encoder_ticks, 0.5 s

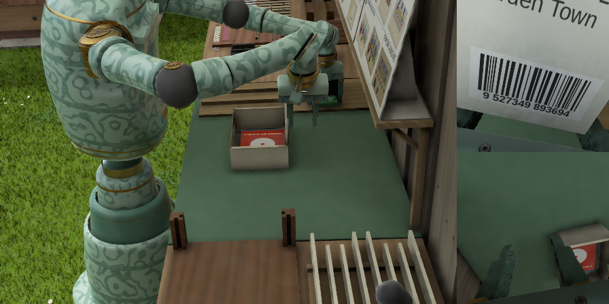R joints 103 54 -91 86 137 -106 -24, 534 -305 1026, -1 21 -98, -100 -1 1, 44. L joints 75 18 -71 44 101 -95 -35, 627 197 827, 1 -11 -99, 100 5 0, 86. Torso joints 314. Base. Camera 473 -1662 1759, -8 86 -51, 100 5 -7
3223,2662,1012,3029,3602,845,1769,44,2902,2254,1245,2553,3198,963,1646,86,314,0,0,2048

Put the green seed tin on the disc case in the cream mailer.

3223,2663,1012,3030,3602,845,1770,44,2903,2277,1243,2609,3208,944,1686,70,314,0,0,2048
